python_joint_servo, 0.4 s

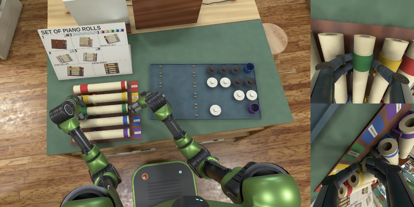R joints -32 12 101 -6 -84 -94, 516 124 43, 2 67 -74, -71 53 46, 17, tips 0 -18 145, 12 17 147, -12 16 147. L joints 27 9 111 23 -86 158, 519 384 52, 0 -11 -99, 100 -4 1, 40, tips 0 29 145, 12 -29 146, -12 -28 146. Torso joints 608. Base. Camera 159 47 1194, 30 -3 -95, -12 -99 0
right.servo_j([-0.552, 0.210, 1.770, -0.106, -1.461, -1.633])
right.gripper.move(0.017)
right.move_thumb(0.000, -0.018, 0.145)
right.move_index(0.012, 0.017, 0.147)
right.move_middle(-0.012, 0.016, 0.147)
left.servo_j([0.477, 0.158, 1.938, 0.403, -1.497, 2.764])
left.gripper.move(0.040)
left.move_thumb(0.000, 0.029, 0.145)
left.move_index(0.012, -0.029, 0.146)
left.move_middle(-0.012, -0.028, 0.146)
torso.move(0.608)
base.move(0.000, 0.000, 0.000)

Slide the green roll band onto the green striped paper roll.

right.move_thumb(0.000, -0.017, 0.146)
right.move_middle(-0.012, 0.017, 0.147)
left.servo_j([0.470, 0.156, 1.940, 0.398, -1.496, 2.770])
left.gripper.move(0.044)
left.move_thumb(0.000, 0.031, 0.145)
left.move_index(0.012, -0.031, 0.146)
left.move_middle(-0.012, -0.030, 0.146)
